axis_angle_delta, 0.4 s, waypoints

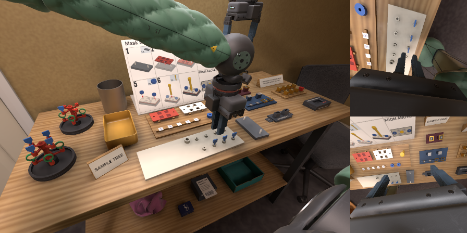R 574 -548 266, 0 0 -100, 0 -100 0, 110. L 397 -337 84, 0 0 -100, -100 9 0, 17. Camera 135 -51 391, 71 -39 -58, -48 -88 0

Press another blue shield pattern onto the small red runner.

right position: 0.0 0.1 0.1
left position: 0.0 0.1 -2.9; rotation: -0.96 0.16 -0.21 0.3
